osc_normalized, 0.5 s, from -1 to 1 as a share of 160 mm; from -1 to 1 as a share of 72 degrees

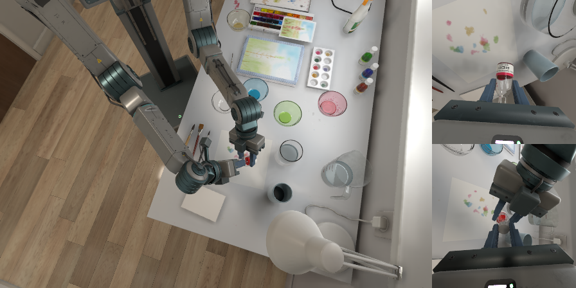R 762 69 168, 1 69 -72, 40 66 64, 22. L 760 108 127, 50 -19 -85, 81 45 38, 36. Camera 868 -22 887, -27 8 -96, 45 89 -6

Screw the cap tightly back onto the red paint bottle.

[-0.010, 0.050, -0.008, 0.000, -0.005, 0.001, 0.71, 0.000, 0.000, 0.000, 0.000, 0.000, 0.000, 0.44]
